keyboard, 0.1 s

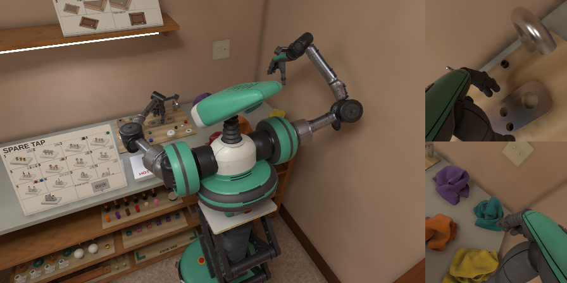R 304 533 1080, 0 100 0, -40 0 92, 96, tips 15 -12 123, 21 106 124, 4 106 125, -13 107 122, -28 104 102. L -310 869 1227, 0 100 -1, 38 -1 -93, 70, tips 15 -4 125, 24 -89 126, 6 -90 125, -10 -40 66, -21 -39 60. Base. Camera 920, 0 66 75, 100 0 0

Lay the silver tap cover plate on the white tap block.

L> f1 x1
